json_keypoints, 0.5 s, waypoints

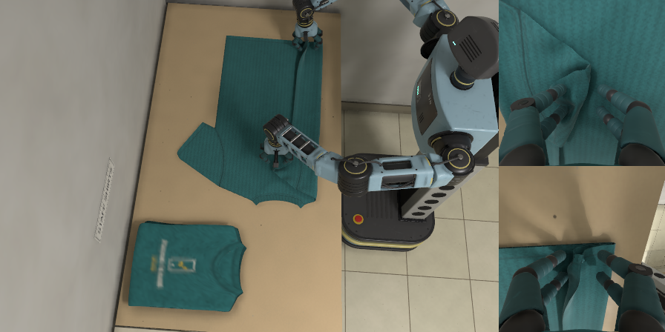R 449 -399 28, -19 0 -98, -98 0 19, 43, tips 19 -30 131, 19 30 131, -19 30 131, -19 -29 131. L 551 92 30, -6 0 -100, 100 0 -6, 43, tips 19 30 131, 19 -29 131, -19 -30 131, -19 30 131. Base. Camera 623 810 1651, 1 -38 -92, -100 -7 1
{"right": {"points": [472.7, -399.2, 146.2, 480.5, -399.3, 22.4, 418.4, -399.3, 34.6], "thumb": [18.6, -29.9, 131.4], "index": [18.6, 29.6, 131.1], "middle": [-18.6, 29.7, 131.2], "ring": [-18.6, -29.5, 131.5]}, "left": {"points": [558.6, 91.7, 149.9, 582.5, 91.9, 28.2, 519.9, 92.0, 32.1], "thumb": [18.5, 29.6, 131.0], "index": [18.6, -29.4, 130.8], "middle": [-18.6, -29.6, 131.1], "ring": [-18.6, 29.7, 131.0]}, "base": [0.0, 0.0, 0.000]}

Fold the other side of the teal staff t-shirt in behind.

{"right": {"points": [518.8, -399.0, 159.5, 578.4, -398.9, 50.7, 516.9, -399.0, 35.4], "thumb": [18.6, -30.1, 131.4], "index": [18.6, 29.8, 131.1], "middle": [-18.6, 30.0, 131.2], "ring": [-18.6, -29.7, 131.5]}, "left": {"points": [619.4, 92.2, 158.4, 688.9, 91.4, 55.7, 629.8, 91.5, 34.8], "thumb": [18.5, 29.8, 131.0], "index": [18.6, -29.6, 130.8], "middle": [-18.6, -29.8, 131.1], "ring": [-18.6, 29.8, 131.0]}, "base": [0.1, -0.2, 0.000]}
